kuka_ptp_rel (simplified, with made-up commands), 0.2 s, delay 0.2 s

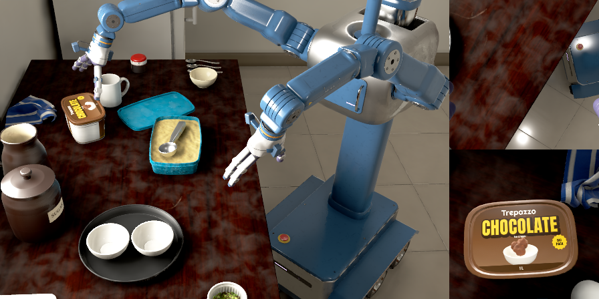R joints 135 42 48 -24 -52 82, 656 -634 162, 42 -15 -90, -35 -94 0, 126, tips 0 -101 126, 12 102 129, -12 102 129. L joints 130 -12 47 25 -85 -10, 646 41 204, -9 -29 -95, -96 27 1, 126, tips 0 78 144, 12 -76 145, -12 -76 145. Torso joints 556. Camera 1458 616 1020, -61 -51 -61, -66 75 3

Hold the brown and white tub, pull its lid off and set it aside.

R: PTP_REL {A1 -2.36, A2 -0.25, A3 -1.23, A4 2.06, A5 0.81, A6 -1.28}
L: PTP_REL {A1 -0.13, A2 -0.01, A3 -0.20, A4 -0.03, A5 -0.08, A6 0.06}
